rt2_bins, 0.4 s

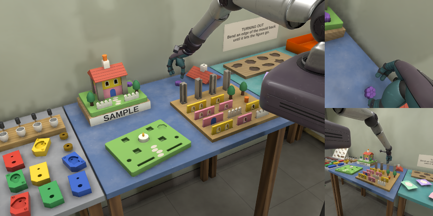R 768 -176 47, 0 0 -100, 100 1 0, 51, tips 15 14 125, 24 80 126, 6 81 126, -10 40 66, -22 39 59. Base. Camera -181 748 671, 64 -56 -52, -67 -74 -4

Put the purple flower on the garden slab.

0 128 126 121 127 128 129 117 128 128 128 128 128 128 128 128 128 128 128 128 128 128 128 128 128 128
